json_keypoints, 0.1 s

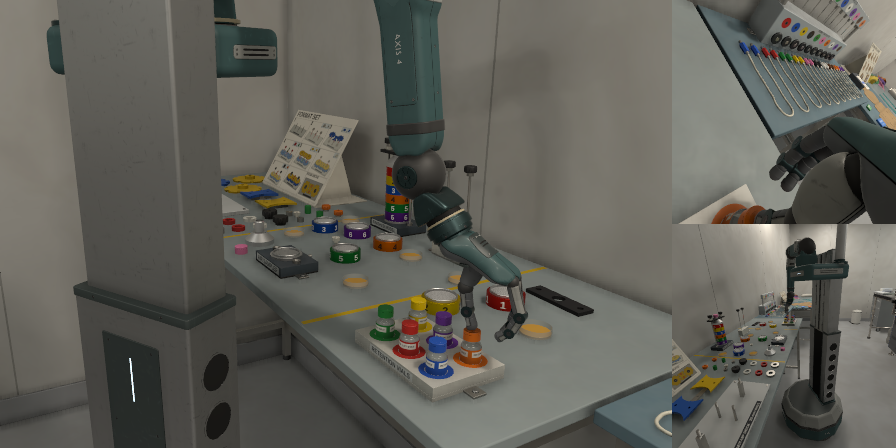R 24 -536 83, 0 0 -100, -9 -100 0, 30, tips 15 24 125, 24 69 126, 7 69 126. Base. Camera -742 -731 444, 83 48 -27, 51 -86 1
{"arm": {"points": [24.3, -536.0, 203.5, 26.7, -511.0, 83.5, 22.0, -560.4, 83.4], "thumb": [15.3, 24.3, 124.5], "index": [24.0, 69.1, 125.7], "middle": [6.5, 68.6, 125.5]}, "base": [0.0, 0.0, 0.000]}

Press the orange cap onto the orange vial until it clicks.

{"arm": {"points": [23.8, -535.9, 188.6, 26.2, -511.5, 68.7, 21.8, -560.0, 68.6], "thumb": [15.0, 25.2, 124.5], "middle": [6.5, 68.7, 125.5]}}
